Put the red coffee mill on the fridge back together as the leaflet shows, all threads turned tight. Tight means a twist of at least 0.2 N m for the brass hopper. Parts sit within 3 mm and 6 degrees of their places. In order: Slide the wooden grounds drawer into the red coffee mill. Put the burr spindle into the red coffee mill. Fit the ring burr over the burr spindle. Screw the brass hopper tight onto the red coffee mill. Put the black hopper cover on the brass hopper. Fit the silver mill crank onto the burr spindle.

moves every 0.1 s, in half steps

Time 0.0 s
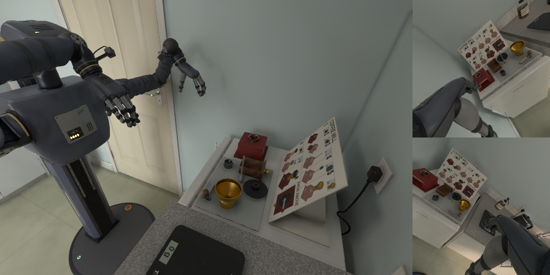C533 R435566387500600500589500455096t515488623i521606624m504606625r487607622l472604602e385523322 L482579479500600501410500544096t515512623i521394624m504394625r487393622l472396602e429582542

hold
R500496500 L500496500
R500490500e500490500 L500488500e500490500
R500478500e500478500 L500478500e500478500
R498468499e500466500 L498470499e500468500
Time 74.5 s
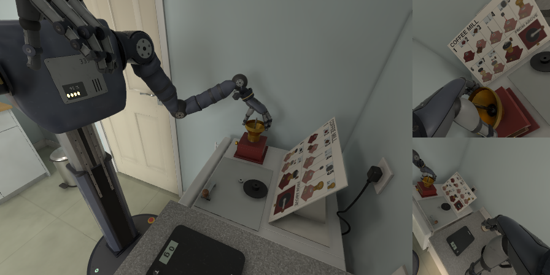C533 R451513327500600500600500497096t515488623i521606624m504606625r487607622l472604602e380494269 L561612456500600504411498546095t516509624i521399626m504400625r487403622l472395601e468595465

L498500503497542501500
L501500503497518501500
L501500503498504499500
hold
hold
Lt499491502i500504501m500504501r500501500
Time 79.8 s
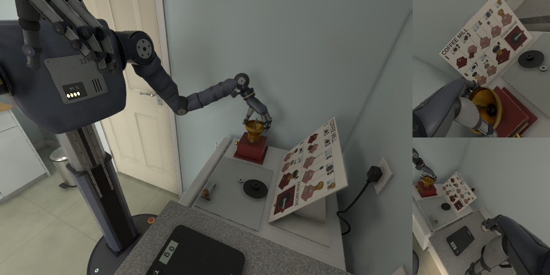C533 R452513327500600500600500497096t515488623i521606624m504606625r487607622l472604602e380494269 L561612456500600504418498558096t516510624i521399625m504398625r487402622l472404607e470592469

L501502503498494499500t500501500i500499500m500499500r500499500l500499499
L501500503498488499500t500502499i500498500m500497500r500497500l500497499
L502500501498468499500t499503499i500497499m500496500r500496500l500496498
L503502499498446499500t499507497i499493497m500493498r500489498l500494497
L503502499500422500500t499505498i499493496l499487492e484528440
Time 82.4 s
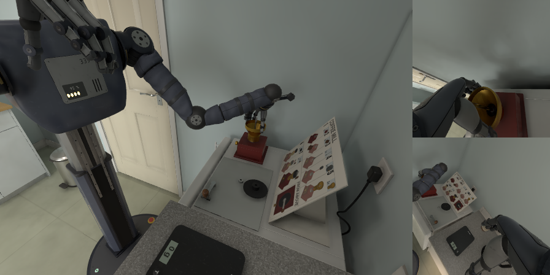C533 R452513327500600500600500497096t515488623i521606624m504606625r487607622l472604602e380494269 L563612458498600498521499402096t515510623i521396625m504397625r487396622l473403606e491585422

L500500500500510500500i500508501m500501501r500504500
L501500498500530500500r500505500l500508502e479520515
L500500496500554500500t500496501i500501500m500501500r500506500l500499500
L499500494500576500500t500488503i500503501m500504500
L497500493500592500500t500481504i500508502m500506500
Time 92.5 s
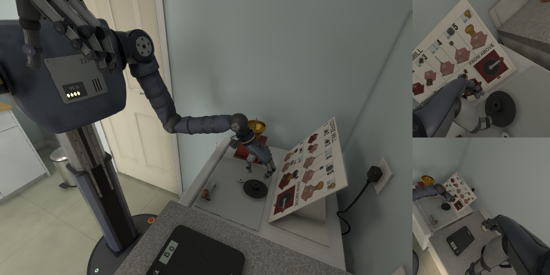C533 R452513327500600500600500497096t515488623i521606624m504606625r487607622l472604602e380494269 L553633393500600501409500542049t515485624i523421625m506421625r490460566l479461559e464602442

L497522479e504500505
hold
hold
L499500502
hold
hold
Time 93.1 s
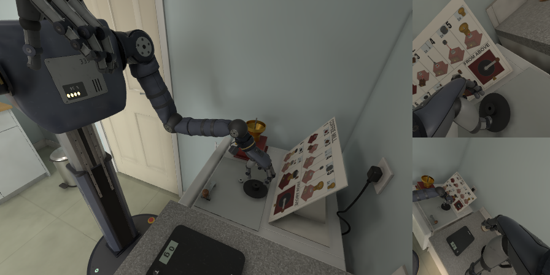C533 R452513327500600500600500497096t515488623i521606624m504606625r487607622l472604602e380494269 L553636391500600500409500542050t515485624i523421625m506421625r490460566l479461559e464602442

L499524502
L499546502
L499548502501498498500
L500536500
L498522499500500500500
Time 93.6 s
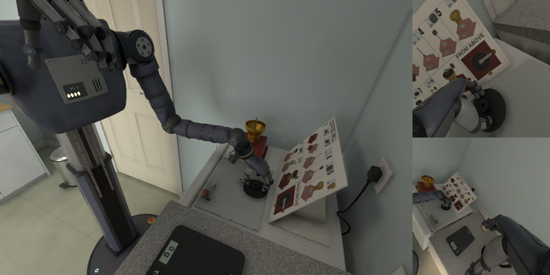C533 R452513327500600500600500497096t515488623i521606624m504606625r487607622l472604602e380494269 L553646391500600500409500541050t515485624i523421625m506421625r490460566l479461559e462602442

hold
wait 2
Lt500495500i500505500m500505500
hold
Lt500495500i500505500m500505500
Lt500496500i500505500m500505500
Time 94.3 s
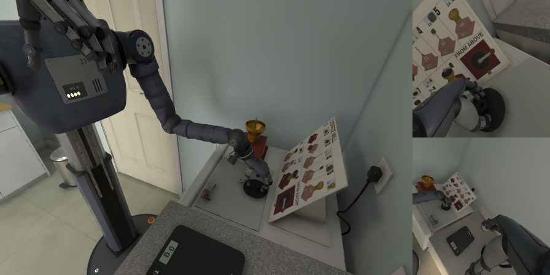C533 R452513327500600500600500497096t515488623i521606624m504606625r487607622l472604602e380494269 L553646391500600500409500541041t515481624i523425625m506425625r490460566l479461559e462602442

Lt500496500i500504500m500505500
Lt500496500i500504500m500505500
Lt500496500i500504500m500505500
Lt500496500i500504500m500505500
Lt500496500i500504500m500505500
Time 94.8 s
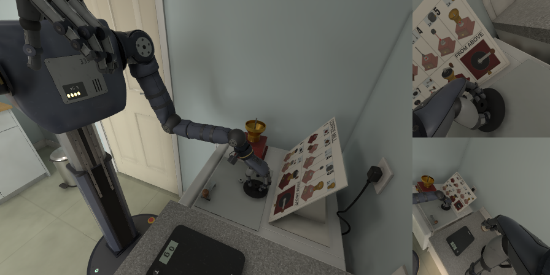C533 R452513327500600500600500497096t515488623i521606624m504606625r487607622l472604602e380494269 L553646391500600500409500541027t516475624i523432625m506433625r490460566l479461559e462602442

Lt499496500i500504500m500505500
Lt499500500i500505500m500499500
Lt500494499i500502500m500502499r500500499
Lt502482495i499506498m500507497r500500497l500500498
Lt502477493i499508497m500510496
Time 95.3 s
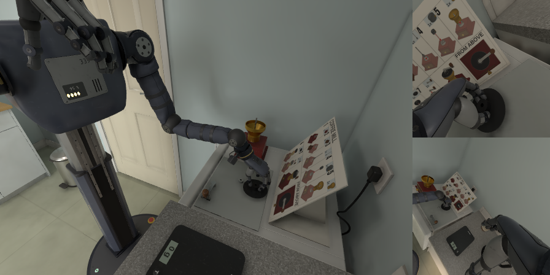C533 R452513327500600500600500497096t515488623i521606624m504606625r487607622l472604602e380494269 L553646391500600500409500541024t515474625i524435626m506435625r490460566l479461559e462602442

L500494500t502480494r500500497l501500497
L500484500t502480494i498510497m500511496r500500497
L501466503r500500497l501500498
L501446503r500500497l500500498
L504430517t502478493i499511497m499511496r500500497l500500498
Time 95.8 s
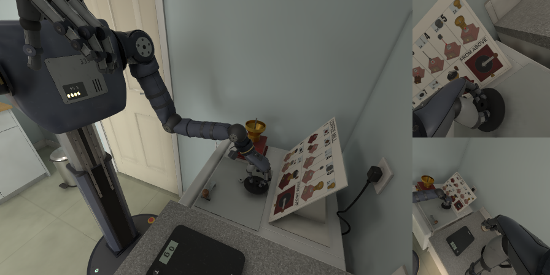C533 R452513327500600500600500497096t515488623i521606624m504606625r487607622l472604602e380494269 L553639391500600500409500541022t516472624i523435625m507436625r490460561l479461555e463602442

L508422540t502476491i499512496m499512495l500500498
L508420562t502473491i498514496m499514495r500499497l500499498
L509422575t503472489m500514494l500499498
L512424579t503472490i498514495
L513424580r499499499l500499499
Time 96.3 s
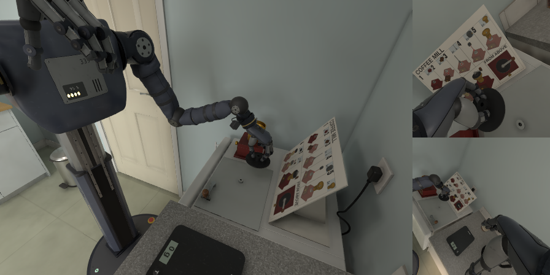C533 R452513327500600500600500497096t515488623i521606624m504606625r487607622l472604602e380494269 L555618408501600500409501541021t516472624i524435625m507436625r490459557l479460552e468599453

L512424579
L512424579
L512426579r500498499l500499499
L513428580
L512440581
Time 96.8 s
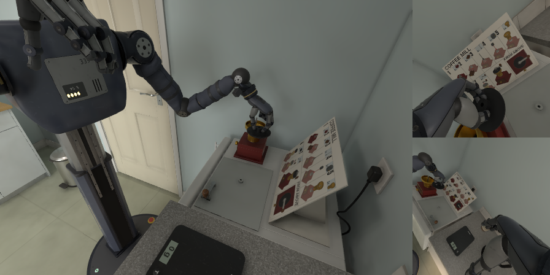C533 R452513327500600500600500497096t515488623i521606624m504606625r487607622l472604602e380494269 L558597430501600500409501541021t516472624i524436625m507436625r490457556l478458551e475592466

L513458584
L512478581e502484527
L512492579
L511502573
L510504563
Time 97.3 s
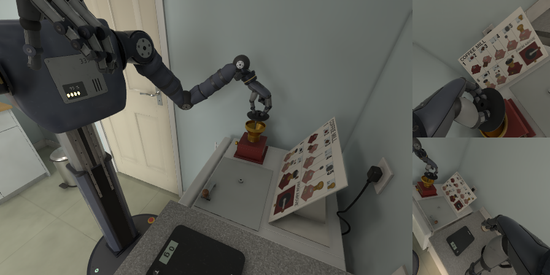C533 R452513327500600500600500497096t515488623i521606624m504606625r487607622l472604602e380494269 L561591452500600500409500541021t516472624i524436625m507436625r490457556l478458551e475587474

L507502545
hold
hold
L499500497
hold
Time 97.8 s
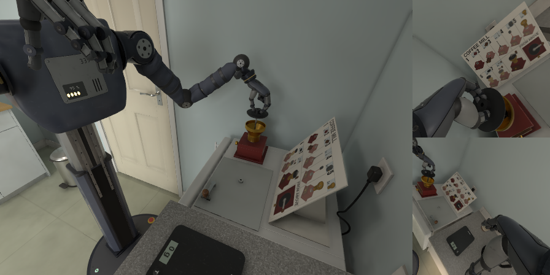C533 R452513327500600500600500497096t515488623i521606624m504606625r487607622l472604602e380494269 L562592457500600500409500541021t516472624i524436625m507436625r490457556l478458551e475586476

L498504499501500498500
L498514499503500499500
L498518499503500499500
L498514499
L498512499
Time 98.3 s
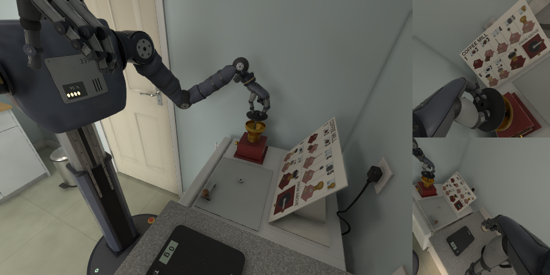C533 R452513327500600500600500497096t515488623i521606624m504606625r487607622l472604602e380494269 L561595457501600502409500541021t516472624i524436625m507436625r490457556l478458551e473587476

L500512500
L500512500
L499512502
L499510502
L500504500
